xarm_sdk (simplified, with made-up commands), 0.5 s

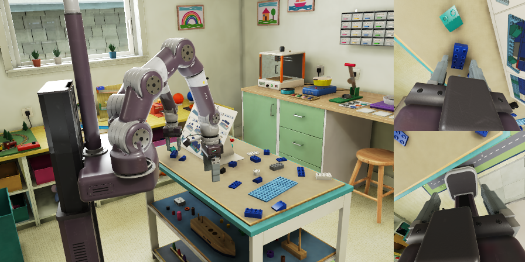R 347 -19 165, 0 0 -100, 0 -100 0, 94. L 312 593 56, 0 0 -100, 91 -43 0, 49. Base. Camera 10 -1196 731, 23 92 -31, 97 -25 -5
right.set_servo_cartesian([347.1, -19.4, 165.3, 179.9, -0.1, 0.0])
right.set_gripper_position(850)
left.set_servo_cartesian([312.2, 593.1, 55.8, 179.9, -0.3, 64.8])
left.set_gripper_position(445)
base.move(0.0, 0.0, 0.0)

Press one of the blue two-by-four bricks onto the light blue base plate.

right.set_servo_cartesian([347.1, -19.4, 165.2, 180.0, -0.1, 0.0])
left.set_servo_cartesian([311.1, 593.6, 27.9, 179.8, -0.3, 65.3])
